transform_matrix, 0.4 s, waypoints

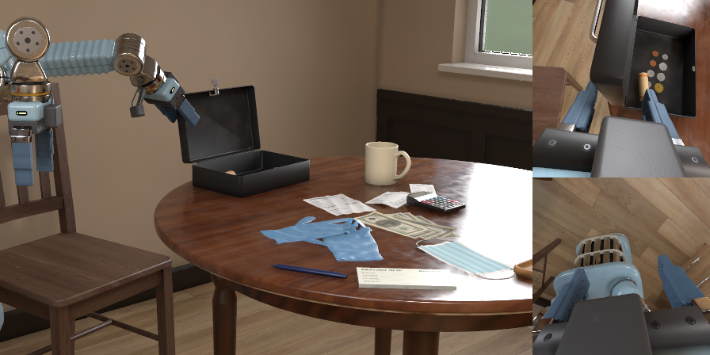R 424 -202 172, 0 0 -100, 0 -100 0, 94. L 579 404 166, 44 55 -71, 78 -62 0, 60. Camera 907 -1583 508, -6 97 -24, 100 7 1
right matrix: 1.000 0.000 -0.001 0.424 0.000 -1.000 -0.001 -0.202 -0.001 0.001 -1.000 0.172; gripper: 0.094
left matrix: 0.439 0.785 0.437 0.579 0.556 -0.620 0.554 0.404 0.706 0.000 -0.708 0.166; gripper: 0.060

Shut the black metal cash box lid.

right matrix: 1.000 0.000 -0.001 0.424 0.000 -1.000 0.000 -0.202 -0.001 0.000 -1.000 0.172
left matrix: 0.283 0.893 0.351 0.634 0.558 -0.451 0.697 0.350 0.781 -0.001 -0.625 0.144
